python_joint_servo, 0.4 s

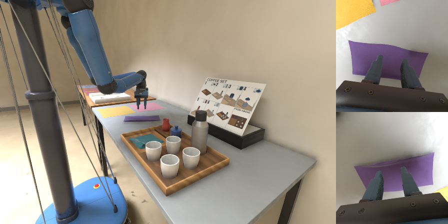R joints -33 12 89 0 -101 -30, 440 17 914, 0 -1 -100, -89 45 0, 40. L joints -10 12 89 0 -101 -107, 502 139 915, 0 -1 -100, 89 -46 0, 40. Torso joints 797. Base. Camera -16 -1034 1233, 52 80 -30, 84 -54 2
right.servo_j([-0.576, 0.204, 1.561, -0.005, -1.767, -0.524])
right.gripper.move(0.040)
left.servo_j([-0.177, 0.206, 1.559, 0.005, -1.765, -1.872])
left.gripper.move(0.040)
torso.move(0.797)
base.move(0.000, 0.000, 0.000)

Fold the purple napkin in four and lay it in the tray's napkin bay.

right.servo_j([-0.581, 0.210, 1.505, -0.005, -1.716, -0.525])
left.servo_j([-0.184, 0.198, 1.521, 0.005, -1.718, -1.860])
